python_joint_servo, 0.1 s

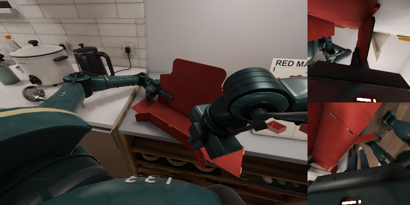R joints 108 18 -91 123 -80 76 -31, 298 25 970, 8 17 -98, -69 -70 -18, 10. L joints 77 55 -92 73 -8 77 -106, 494 190 954, -13 -98 -13, 99 -14 6, 3. Torso joints 326. Base. Head 32 40. Camera 100 45 1263, 65 41 -64, 53 -85 0
right.servo_j([1.894, 0.311, -1.583, 2.144, -1.390, 1.334, -0.533])
right.gripper.move(0.010)
left.servo_j([1.347, 0.956, -1.608, 1.279, -0.144, 1.341, -1.856])
left.gripper.move(0.003)
torso.move(0.326)
base.move(0.000, 0.000, 0.000)
head.move(0.559, 0.699)

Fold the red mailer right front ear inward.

right.servo_j([1.847, 0.368, -1.559, 2.212, -1.432, 1.306, -0.820])
right.gripper.move(0.006)
left.servo_j([1.338, 0.954, -1.610, 1.272, -0.143, 1.338, -1.862])
left.gripper.move(0.000)
